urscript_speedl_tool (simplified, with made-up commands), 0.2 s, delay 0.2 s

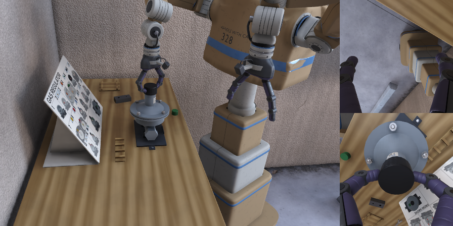R -49 512 1075, 0 100 0, -70 0 -71, 43, tips 0 -30 135, 0 30 135. L 249 393 756, 0 100 0, -63 0 78, 126, tips 0 75 146, 0 -74 147. Base. Camera 714, 3 49 87, 100 -5 0

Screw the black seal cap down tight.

right: speedl(in_tool([0.000, 0.006, 0.003, -0.01, 0.00, 0.02]), a=5)
right: rq_move(197)
right: set_thumb([0.000, -0.006, 0.005])
right: set_index([0.000, 0.000, 0.000])
left: speedl(in_tool([0.000, 0.000, 0.000, 0.00, 0.00, 0.00]), a=5)
left: rq_move(0)
left: set_thumb([0.000, 0.000, 0.000])
left: set_index([0.000, 0.000, 0.000])
set_base([0.000, 0.000, 0.00])
